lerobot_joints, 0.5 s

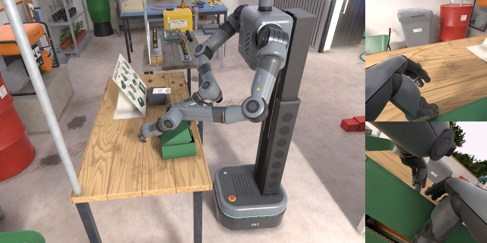R joints 52 9 -93 89 -4 -83 105, 470 166 918, 28 3 -96, 96 8 28, 96, tips 17 -9 122, 29 105 124, 6 105 125, -18 105 121. L joints 16 41 -34 88 48 -33 42, 619 198 871, 4 -54 -84, -100 -8 0, 47, tips 17 -15 123, 26 -78 125, 6 -79 125, -15 -78 121. Torso joints 773. Base. Camera 495 1281 1655, -3 -83 -55, -100 6 -3
{"right_j1.pos": 51.6, "right_j2.pos": 9.4, "right_j3.pos": -93.4, "right_j4.pos": 89.5, "right_j5.pos": -4.2, "right_j6.pos": -83.2, "right_j7.pos": 104.8, "right_grip.pos": 100, "right_thumb_x.pos": 17.1, "right_thumb_y.pos": -9.3, "right_thumb_z.pos": 122.2, "right_index_x.pos": 28.9, "right_index_y.pos": 104.5, "right_index_z.pos": 124.0, "right_middle_x.pos": 5.6, "right_middle_y.pos": 105.3, "right_middle_z.pos": 124.5, "right_ring_x.pos": -17.8, "right_ring_y.pos": 104.7, "right_ring_z.pos": 121.3, "left_j1.pos": 16.2, "left_j2.pos": 41.2, "left_j3.pos": -34.1, "left_j4.pos": 88.2, "left_j5.pos": 47.7, "left_j6.pos": -32.9, "left_j7.pos": 42.1, "left_grip.pos": 49, "left_thumb_x.pos": 16.9, "left_thumb_y.pos": -14.7, "left_thumb_z.pos": 123.5, "left_index_x.pos": 26.4, "left_index_y.pos": -78.0, "left_index_z.pos": 125.0, "left_middle_x.pos": 5.6, "left_middle_y.pos": -78.7, "left_middle_z.pos": 124.9, "left_ring_x.pos": -15.4, "left_ring_y.pos": -78.4, "left_ring_z.pos": 121.4, "t1.pos": 773.5, "forward.pos": 0.0, "left.pos": 0.0, "turn_left.pos": 0.0}

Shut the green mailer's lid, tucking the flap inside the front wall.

{"right_j1.pos": 51.1, "right_j2.pos": 9.4, "right_j3.pos": -88.3, "right_j4.pos": 89.7, "right_j5.pos": 6.7, "right_j6.pos": -81.5, "right_j7.pos": 97.6, "right_grip.pos": 87, "right_thumb_x.pos": 15.5, "right_thumb_y.pos": -5.6, "right_thumb_z.pos": 123.1, "right_index_x.pos": 28.7, "right_index_y.pos": 104.3, "right_index_z.pos": 123.7, "right_middle_x.pos": 5.6, "right_middle_y.pos": 105.4, "right_middle_z.pos": 124.5, "right_ring_x.pos": -18.1, "right_ring_y.pos": 104.4, "right_ring_z.pos": 121.3, "left_j1.pos": 16.0, "left_j2.pos": 41.1, "left_j3.pos": -34.1, "left_j4.pos": 88.2, "left_j5.pos": 47.4, "left_j6.pos": -32.7, "left_j7.pos": 42.1, "left_grip.pos": 53, "left_thumb_x.pos": 15.9, "left_thumb_y.pos": -10.7, "left_thumb_z.pos": 124.4, "left_index_x.pos": 26.4, "left_index_y.pos": -78.2, "left_index_z.pos": 124.5, "left_middle_x.pos": 5.6, "left_middle_y.pos": -78.4, "left_middle_z.pos": 124.0, "left_ring_x.pos": -15.9, "left_ring_y.pos": -78.5, "left_ring_z.pos": 121.4, "t1.pos": 773.4, "forward.pos": 0.0, "left.pos": 0.0, "turn_left.pos": 0.0}
